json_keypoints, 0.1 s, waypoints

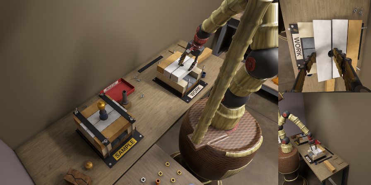R 454 -53 171, 20 9 -98, 90 39 22, 62. Base. Camera -327 612 981, 62 -26 -74, -39 -92 0
{"arm": {"points": [429.9, -64.0, 288.4, 417.5, -69.2, 162.4, 490.6, -37.7, 180.3]}, "base": [0.0, 0.0, 0.000]}

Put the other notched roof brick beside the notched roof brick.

{"arm": {"points": [433.9, -62.4, 288.6, 420.5, -67.4, 162.7, 493.5, -36.1, 179.9]}, "base": [0.1, 0.8, 0.000]}
